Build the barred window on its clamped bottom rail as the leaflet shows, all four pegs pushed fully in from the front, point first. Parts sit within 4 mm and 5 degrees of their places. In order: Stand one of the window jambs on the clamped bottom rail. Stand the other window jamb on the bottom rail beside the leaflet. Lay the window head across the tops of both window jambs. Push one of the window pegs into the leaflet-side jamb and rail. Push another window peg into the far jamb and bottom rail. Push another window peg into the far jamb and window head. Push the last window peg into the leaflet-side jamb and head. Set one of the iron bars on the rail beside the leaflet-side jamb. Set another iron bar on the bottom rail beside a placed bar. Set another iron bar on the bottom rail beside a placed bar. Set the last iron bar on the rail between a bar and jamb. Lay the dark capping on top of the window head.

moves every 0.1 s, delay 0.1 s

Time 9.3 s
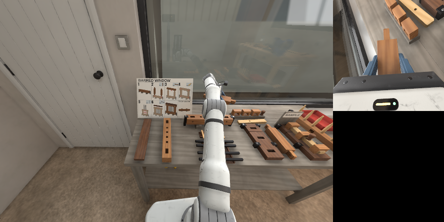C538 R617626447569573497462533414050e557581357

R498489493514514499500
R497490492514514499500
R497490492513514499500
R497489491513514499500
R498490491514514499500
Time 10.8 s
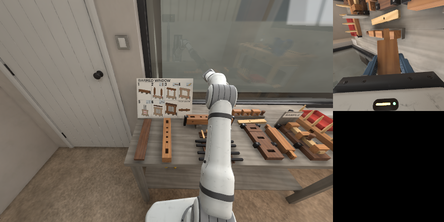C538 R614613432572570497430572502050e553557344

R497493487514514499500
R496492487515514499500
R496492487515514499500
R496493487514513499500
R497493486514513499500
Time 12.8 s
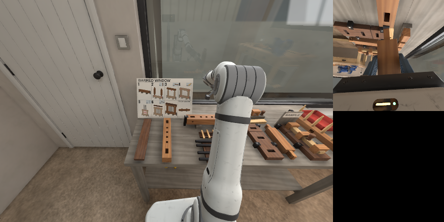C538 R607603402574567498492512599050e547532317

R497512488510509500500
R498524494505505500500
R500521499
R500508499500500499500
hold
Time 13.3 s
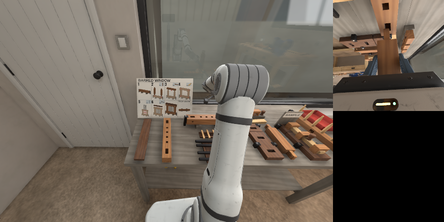C538 R606610398574567498502500600050e546531315

hold
hold
R498499501
R496500502
R495500503
R495501503500500501500
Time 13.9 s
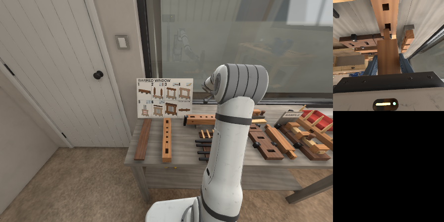C538 R605610399575567498502500600050e546531316

R496502502
R497503501
R498504501
R499505501500499500500
R499508500
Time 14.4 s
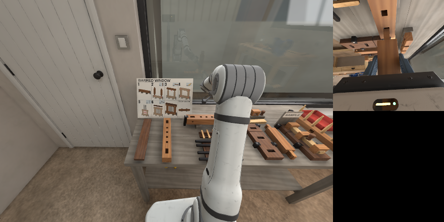C538 R603611400574567498502500600050e546531317

R500510500
R501500501500500501500
R501500501
hold
hold
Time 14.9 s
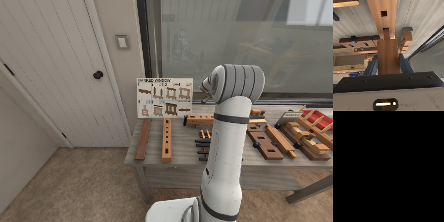C538 R603611400575566499502500600050e545531317

hold
hold
R500498499500500501500
R500496499
R500495499
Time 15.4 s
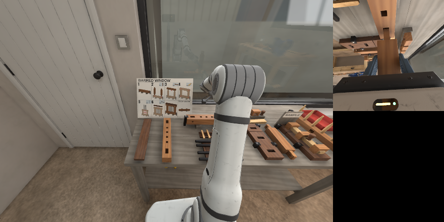C538 R603611400574567499502500600050e545531317

R500496500
hold
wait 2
R500501500
R500504499
R500506499
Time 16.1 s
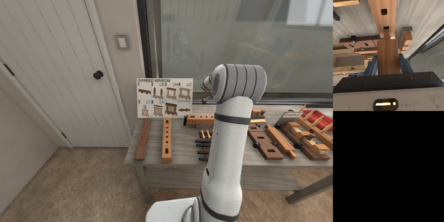C538 R603610400574567499502500600050e546531316

R500506500
R500507500
R501510500
R501500500500500501500
hold
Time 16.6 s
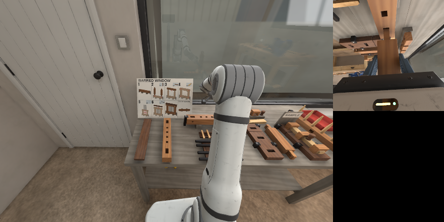C538 R603611400575566499502499600050e546531317

hold
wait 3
R500501499
hold
R500502499
hold
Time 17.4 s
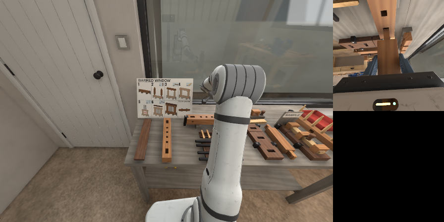C538 R603611400575566500501499600050e546531317

hold
R501503500
R501503499
R501502498
R500502499
hold
R500503500
R500503501
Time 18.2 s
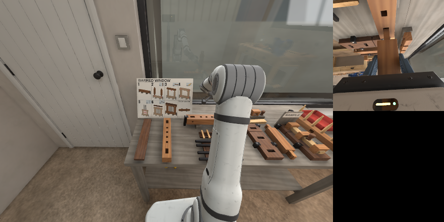C538 R603611400575566500501499600050e545531317

R501502501
hold
R502503500
R503503500500500501500
R502502499
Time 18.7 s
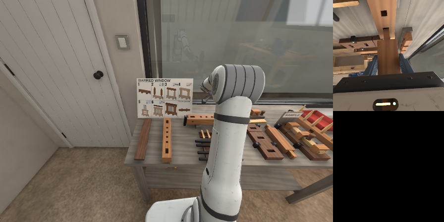C538 R603611400575567499502500600050e546531317

hold
R502503498
hold
R501502497
hold
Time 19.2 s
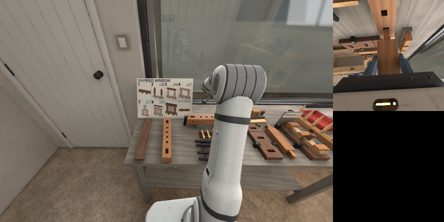C538 R603611400574567500501499600050e546531317

R500503498
R498502499
hold
R498503500
R498502501
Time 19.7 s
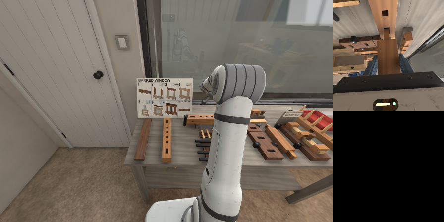C538 R603611399575566499501499600050e545531316

R499502500
hold
R500503500
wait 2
R499502501
R499502503
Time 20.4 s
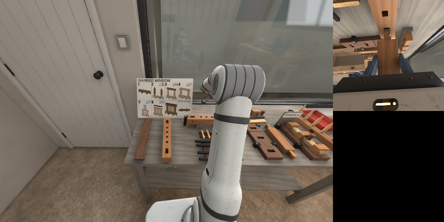C538 R603611399575566499502500600050e545531317

R499503503
R499503504
R501500501
R501500500
R500501499500500500500
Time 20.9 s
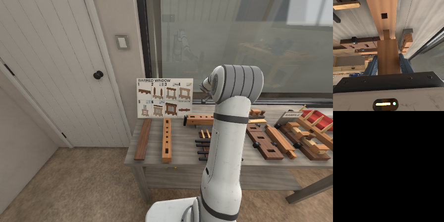C538 R603612400574567498502501600050e546532318

R500502500
R500504500499501500500
R500505499499501500500
R500505499
R500505499499500501500
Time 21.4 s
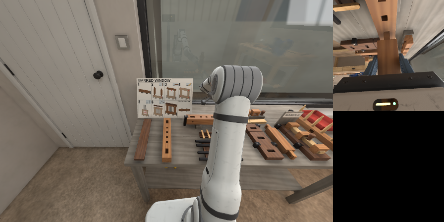C538 R603614400574567497503501600050e546532319

R500505499
R499506499
R499506499500500500500
R499506499
R499506500
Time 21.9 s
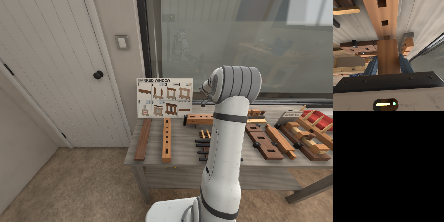C538 R603617400573568497503502600050e546533320

R499505500500500500500
R499504500501500500500
R500504500
R500505500
R499505500
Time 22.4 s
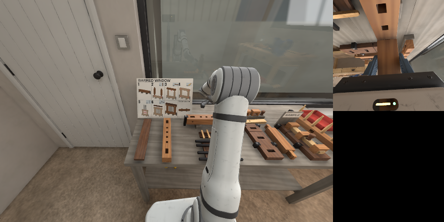C538 R603620400573568498503501600050e546534321

R499506500
hold
R500507500
R500507500499500501500
hold
R501506500499500500500
hold
